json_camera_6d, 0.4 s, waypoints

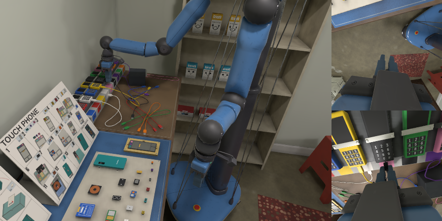R -343 -188 1484, -8 83 55, 11 -54 83, 11. L 116 249 870, -8 83 56, 49 -45 74, 13. Base. Camera 792, 8 -83 -55
{"right": {"position": [-0.343, -0.188, 1.484], "rotation": [-0.991, -0.124, 0.048, 0.109, -0.544, 0.832], "gripper": 0.011}, "left": {"position": [0.116, 0.249, 0.870], "rotation": [-0.865, -0.336, 0.371, 0.494, -0.450, 0.744], "gripper": 0.013}, "base": [0.000, 0.000, 0.000]}

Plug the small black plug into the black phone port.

{"right": {"position": [-0.359, -0.190, 1.486], "rotation": [-0.988, -0.148, 0.032, 0.109, -0.545, 0.832], "gripper": 0.000}, "left": {"position": [0.114, 0.249, 0.871], "rotation": [-0.866, -0.334, 0.373, 0.494, -0.451, 0.743], "gripper": 0.013}, "base": [0.000, 0.000, 0.000]}
